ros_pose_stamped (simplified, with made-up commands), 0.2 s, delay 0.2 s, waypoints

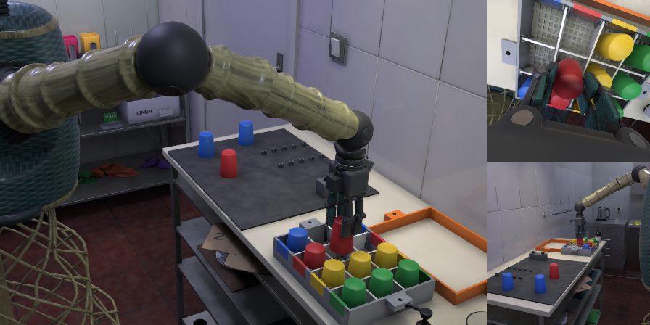R 767 -459 129, 0 0 -100, 21 -98 0, 46. Base. Camera 227 -1512 841, 25 87 -44, 96 -27 1
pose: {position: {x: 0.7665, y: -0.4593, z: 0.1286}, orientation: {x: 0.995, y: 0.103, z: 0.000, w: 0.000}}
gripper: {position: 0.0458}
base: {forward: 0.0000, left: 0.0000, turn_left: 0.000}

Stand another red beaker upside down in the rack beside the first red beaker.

pose: {position: {x: 0.7665, y: -0.4593, z: 0.0936}, orientation: {x: 0.995, y: 0.104, z: -0.001, w: -0.003}}
gripper: {position: 0.0414}
base: {forward: 0.0000, left: 0.0000, turn_left: 0.001}
